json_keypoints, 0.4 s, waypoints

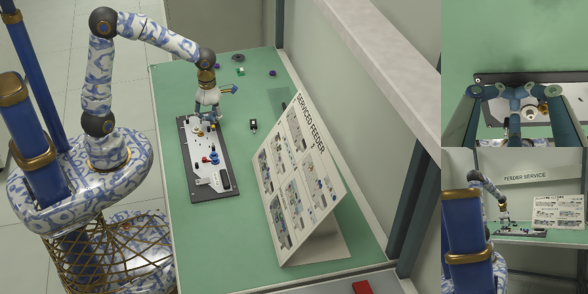R 415 -141 24, 0 -1 -100, -81 -59 1, 0, tips 0 -6 131, 6 3 131, -5 4 131. Base. Camera -229 -1307 1093, 37 64 -67, 83 -55 -7
{"arm": {"points": [415.0, -139.7, 143.6, 422.7, -135.6, 23.5, 406.5, -147.3, 23.7], "thumb": [0.0, -6.0, 131.0], "index": [6.3, 3.3, 131.0], "middle": [-5.0, 3.7, 131.3]}, "base": [0.0, 0.0, 0.000]}

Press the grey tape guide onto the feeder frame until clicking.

{"arm": {"points": [414.9, -139.6, 135.1, 425.3, -133.3, 15.0, 403.3, -149.3, 15.3], "thumb": [0.0, 7.7, 122.1], "index": [-10.3, -6.5, 117.3], "middle": [13.1, -7.4, 116.4]}, "base": [0.1, 0.0, 0.000]}
